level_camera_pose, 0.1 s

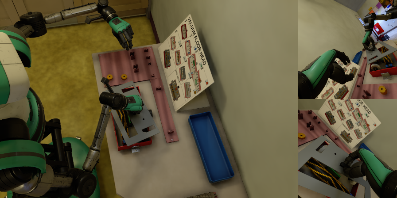R -7 1290 637, -1 100 -1, 90 1 43, 8, tips 15 38 124, 23 61 125, 7 62 125, -10 42 56, -22 42 51. L -42 1210 925, 41 75 -52, -45 66 60, 38, tips 15 -20 124, 24 -73 125, 6 -73 125, -10 -40 66, -21 -39 60. Base. Camera 2171, 5 88 47, 100 -5 0
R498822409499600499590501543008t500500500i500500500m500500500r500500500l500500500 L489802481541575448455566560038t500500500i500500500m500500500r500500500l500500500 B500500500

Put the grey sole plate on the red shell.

R497828411499600499596501530000t502522492i499489496m499491496l501499500 L489803481541575448455566560038r500500499
